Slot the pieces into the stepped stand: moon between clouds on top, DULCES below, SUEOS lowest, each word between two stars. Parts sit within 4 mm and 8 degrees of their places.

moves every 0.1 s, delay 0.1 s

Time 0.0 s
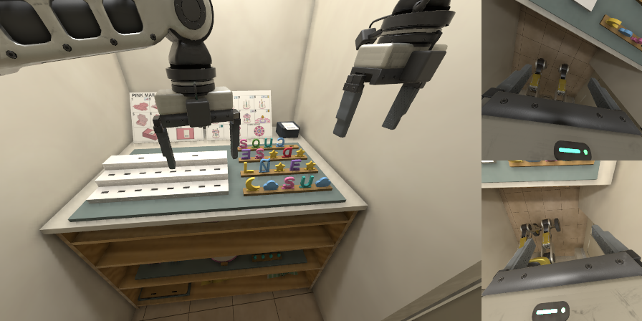C533 R555526317500600500596500529110e604487267 L479540314500600500596500529110e420497274 E483533

hold
L500495504502500499500
L500476516510500495500
L497440535522499489500
L490397549536499484500
L478356548548499481500
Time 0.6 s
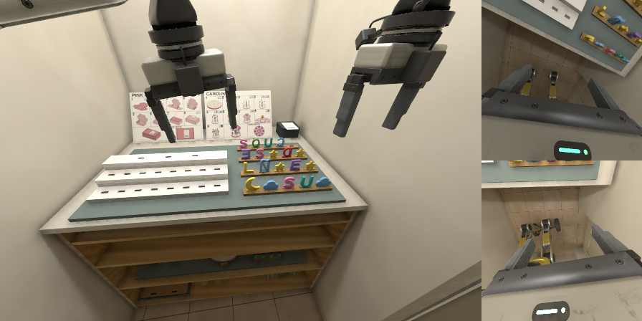C533 R555526317500600500596500529110e604487267 L477516327514594530594478526110e417491269 E483533

L463326531556499481500e481463459
L449315504557497484500
L443327477553496488500
L446362463543496491500
L460410467529496494500
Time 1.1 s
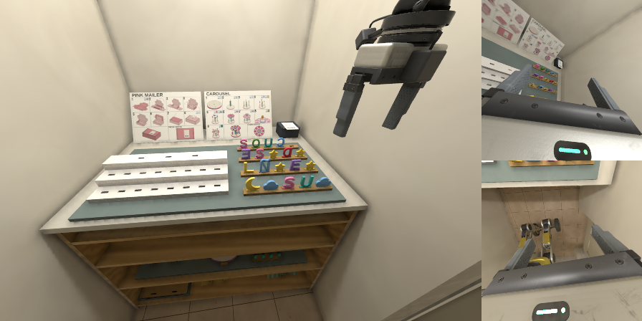C533 R555525317500600500596500529110e604487267 L453429327529527592582444490110e409475249 E483533

L479457482515497497500
L494487496
L500498501
hold
hold
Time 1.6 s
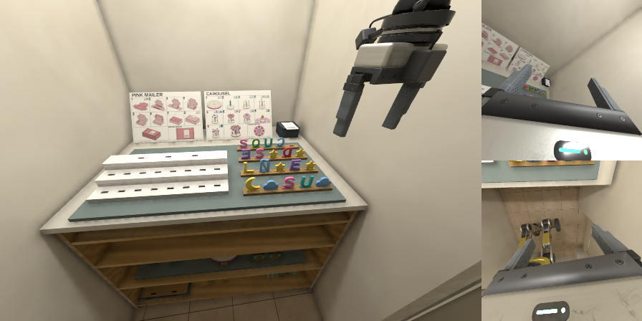C533 R555525317500600500596500529110e604487267 L447418322528514595581444485110e408474245 E483533

B502500506
B509500521
R499500501 B516501539
L497501502 B522501552
L497501501 B524501556
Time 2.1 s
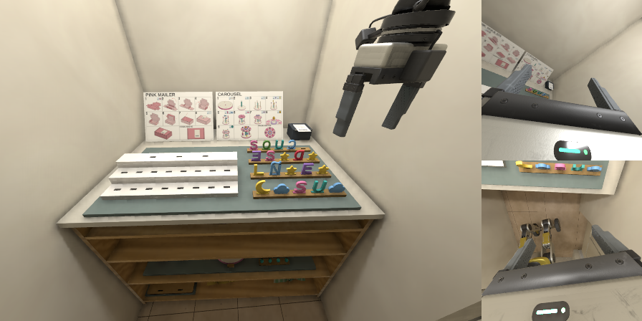C533 R555525318500600500596500529110e604487267 L447418322527514595581444485110e408474245 E483533

R499500500 B521501551
B515501537
B507500518
R502499498 B509500511
L503499499 B521500520
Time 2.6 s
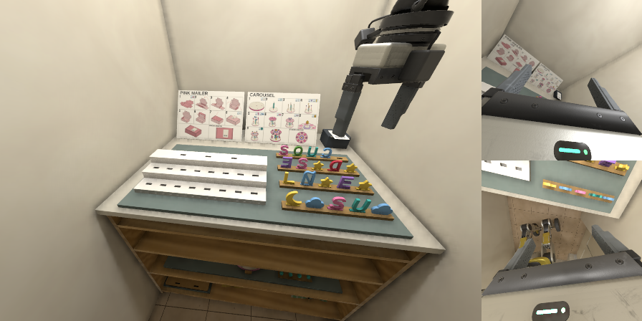C533 R555525318500600500596500529110e604487268 L447418322528514595581444485110e407474246 E483533

B537501536
R497502505 B549502549
B555503554
R499500500 L499500499 B554503553
B546502546
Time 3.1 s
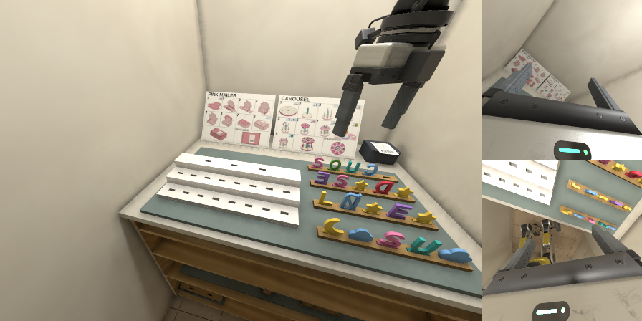C533 R555526318500600500596500529110e604487267 L447418322528514595581444485110e408474245 E483533

B533501534
B516500517
R502499497 L503498497
hold
hold
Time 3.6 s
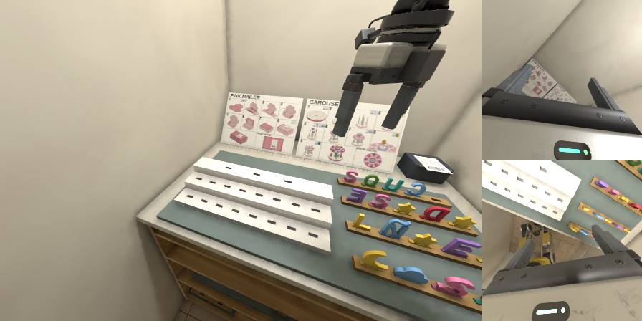C533 R555525318500600500596500529110e604487268 L447418322528514595581444485110e408474246 E483533

L499501501
hold
hold
hold
hold
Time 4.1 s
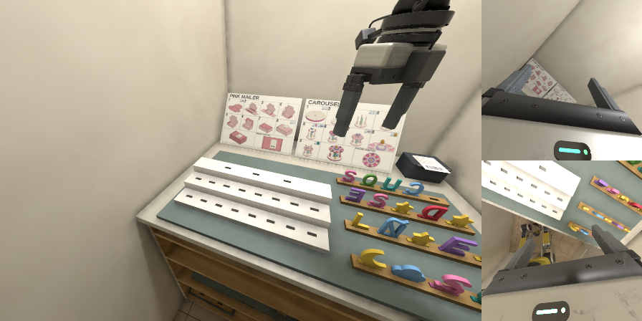C533 R555525317500600500596500529110e604487267 L447418322528514595581444485110e408474245 E483533

hold
R499500499500500501500
R496501498499500503500
R491503497498501505500e501500499
R487504495497501507500e500499498
R483503493497501510500e501500497
R480503491496502513500e503502497
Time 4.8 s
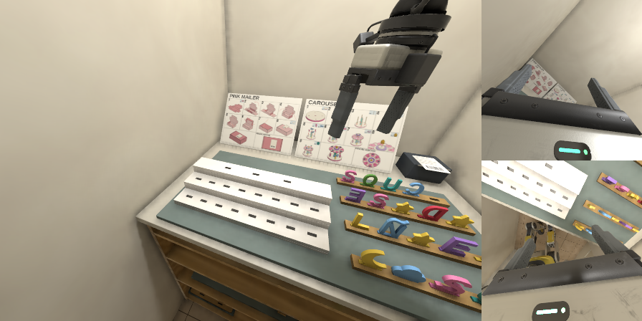C533 R551527316492600497596509528110e605487267 L447418322528514595581444485110e408474245 E483533

R476503490494503515500e503502497
R472501489493504517500e503503497
R469498488492506519500e504503496
R467494487490508522500e504503495
R465490488489510524500e505504494
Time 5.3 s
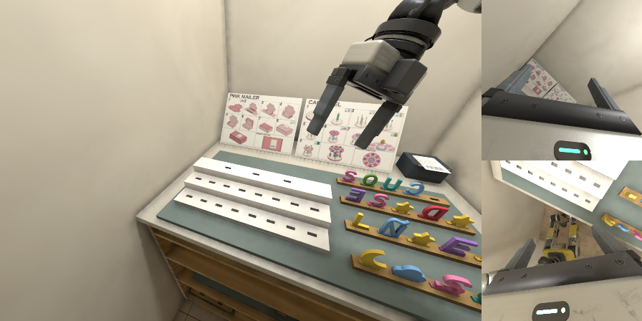C533 R536527310461591487590541517110e606488264 L447418322528514595581444485110e408474245 E483533

R464486490488512525500e505505495
R464480492486513526500e505505495
R466475496483516526500e505505495
R470472502481518527500e506506494
R475469508479521528500e506507494
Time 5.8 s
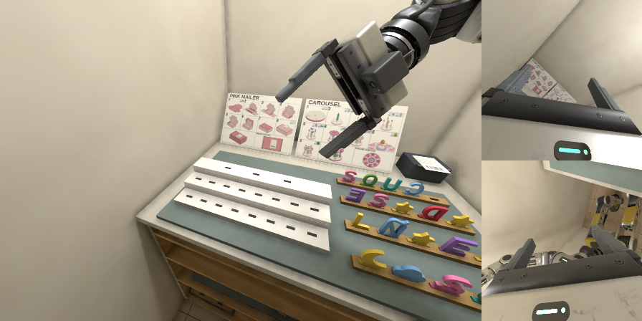C533 R517517306421559483561577481110e609490261 L447418322528514595581444485110e408474245 E483533

R480467515476523527500e506507494
R487468523473524526500e506507494
R495473530471526525500e506508494
R503480536468527524500e506508494
R510489540466527523500e506508494
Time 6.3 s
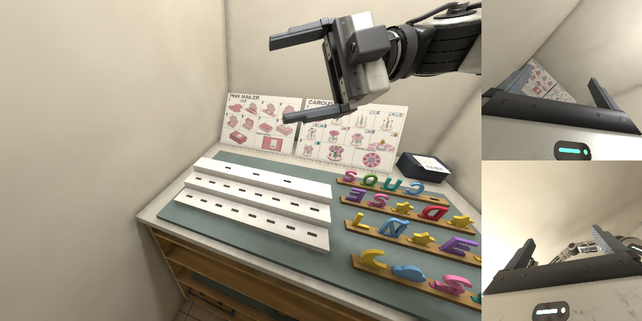C533 R510501318401511509502570429110e612494258 L447418322528514595581444485110e408474245 E483533

R517500542463528521500e506509494
R522513542460527518500e506509494
R526526538458526516500e506508494
R528540532456526515500e505508494
R530551523454526513500e505507493
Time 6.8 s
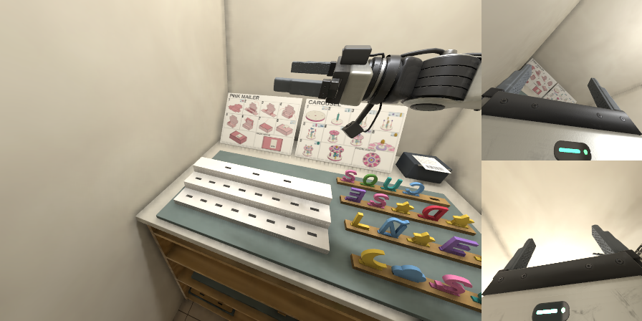C533 R521507339416501554446500416110e615498255 L447418322528514595581444485110e408474245 E483533

R532562513451526511500e504505492
R536568502448527510500e503503489
R541569490448529509500e502500485
R544565478450530507500e500496482
R548556471454532506500e499494479
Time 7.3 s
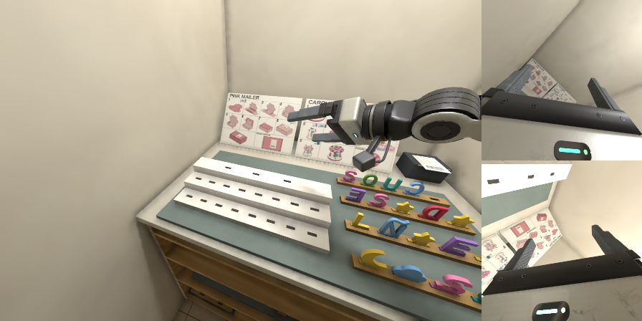C533 R540541340445548569426435486110e616499248 L447418322528514595581444485110e408474245 E483533

R550546466457534505500e498493477
R551536462462536504500e496493476
R551528459466537503500e495493474
R548521458470537503500e494494474
R543516458473536502500e495496475
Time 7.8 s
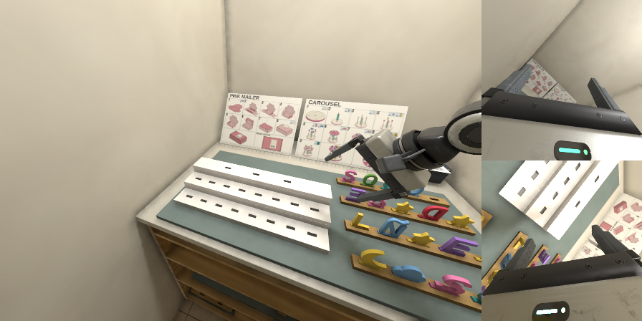C533 R566562320476586544454450573110e614496234 L447418322528514595581444485110e408474245 E483533

R537511459477534501500e495497477
R532507460480532501500e494498478
R526505463482529501500e494499480
R521503467485525500500e494500485
R517501472487521500500e496500486
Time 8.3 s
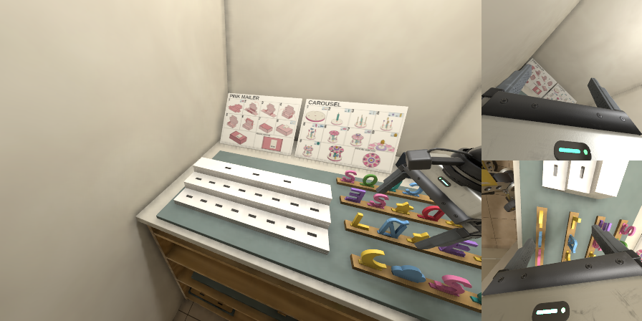C533 R583567299490598517508484598110e611496223 L447418322528514595581444485110e408474245 E483533

R512500476490517500500e496500488
R509501481492513500500e497501491
R506501486494509500500e498501494
R503500492496506500500e499500497
hold
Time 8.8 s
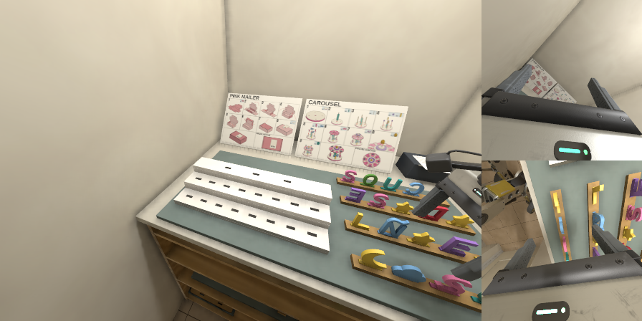C533 R588568288492600504534499594110e610496218 L447418322528514595581444485110e408474245 E483533

hold
R501500500
E488506
R500500500 E464519
E436533
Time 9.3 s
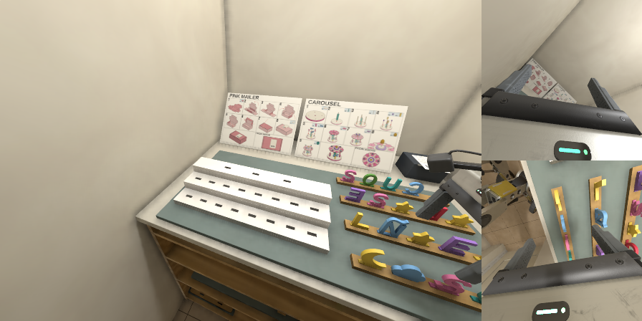C534 R587568290492600503533500595110e610496221 L445418321525514596582444487110e407473243 E482534

E422540
E429536
E454523
hold
hold
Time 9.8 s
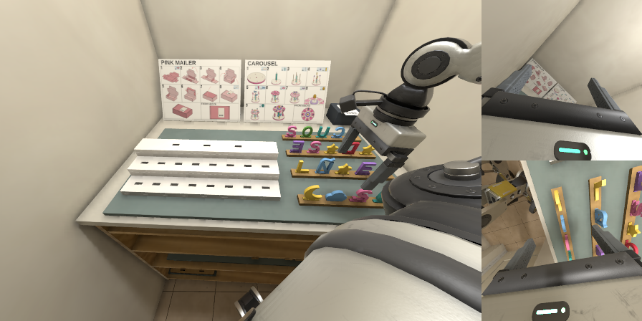C544 R561563318492600500500500600110e605492260 L417414302493514599582444514110e406469216 E463544

hold
hold
hold
hold
R502509500500500500460e504508502
R504519500500500500460e508515503
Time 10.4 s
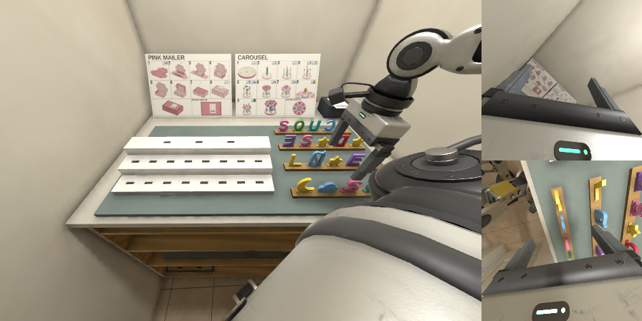C544 R560565319492600500499500600090e605493262 L416414300491514599581444515110e407469215 E462544

R506530499500500500460e506513505
R508536499500501500460
R506532499500501500478
R503523500
R501512500
